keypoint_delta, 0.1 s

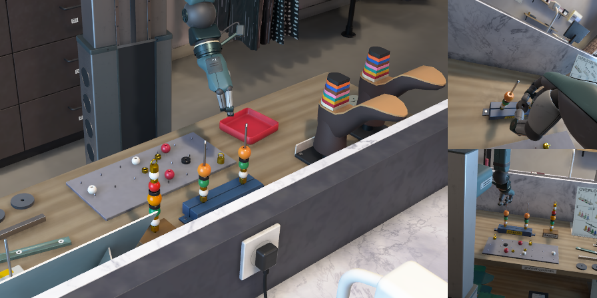R 47 864 1506, 25 97 3, 10 0 -99, 10, tips 18 30 106, 18 64 108, 6 45 63. Base. Camera 1048, 2 54 84, 100 -4 0

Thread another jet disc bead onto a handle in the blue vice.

R525487461501500490500500510t500503498i501495498m500500500 B500500500
